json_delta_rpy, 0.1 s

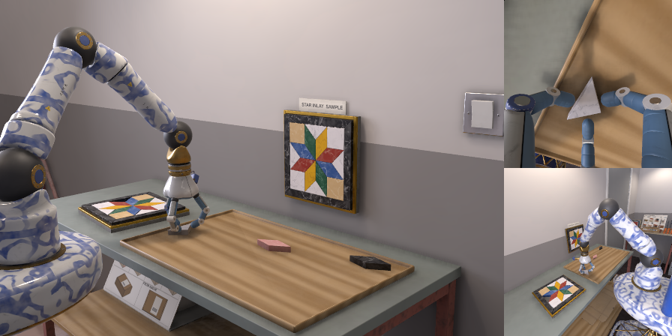R 489 40 20, 0 0 -100, -2 -100 0, 41, tips 0 -28 133, 25 14 133, -25 14 133. Base. Camera -325 -1110 491, 67 71 -22, 73 -69 -2

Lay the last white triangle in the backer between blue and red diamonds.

{"arm": {"position": {"x": -0.1, "y": -0.4, "z": -1.1}}}
